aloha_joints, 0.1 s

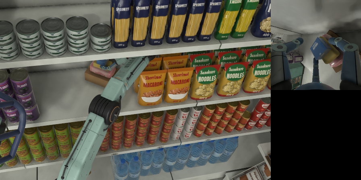R joints 43 43 37 65 99 87, 586 -244 1163, 47 71 -53, -29 -44 -85, 78, tips 0 -47 146, 41 23 147, -41 23 147. Torso joints 192. Camera -486 -88 2234, 61 -19 -77, -21 -97 8
[0.754, 0.749, 0.643, 1.142, 1.723, 1.520, 0.55, 0.000, -0.047, 0.146, 0.041, 0.023, 0.147, -0.041, 0.023, 0.147, 0.192]

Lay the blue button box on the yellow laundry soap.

[0.784, 0.734, 0.651, 1.137, 1.754, 1.514, 0.55, 0.000, -0.046, 0.147, 0.041, 0.023, 0.147, -0.040, 0.023, 0.147, 0.192]
